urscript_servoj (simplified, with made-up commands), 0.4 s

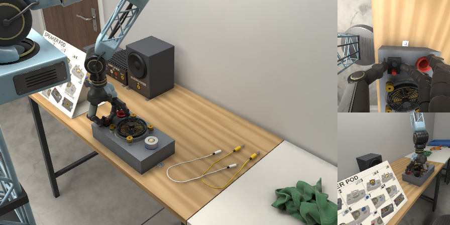R joints 5 73 25 133 42 -35 -41, 395 148 94, 4 2 -100, 99 10 4, 30, tips 0 -27 175, 30 95 176, 0 26 178, -30 94 176. Torso joints 884. Base. Camera -168 -977 996, 51 64 -58, 78 -62 0
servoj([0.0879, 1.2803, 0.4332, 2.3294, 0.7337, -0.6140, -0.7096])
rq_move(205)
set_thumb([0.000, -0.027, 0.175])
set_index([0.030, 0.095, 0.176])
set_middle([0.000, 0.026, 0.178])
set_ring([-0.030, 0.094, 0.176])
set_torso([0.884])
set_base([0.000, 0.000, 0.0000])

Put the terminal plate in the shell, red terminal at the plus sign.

servoj([0.0883, 1.2831, 0.4331, 2.3281, 0.7303, -0.6163, -0.7079])
rq_move(201)
set_thumb([0.000, -0.028, 0.175])
set_middle([0.000, 0.028, 0.178])
set_ring([-0.030, 0.095, 0.176])
set_base([0.000, 0.000, 0.0002])
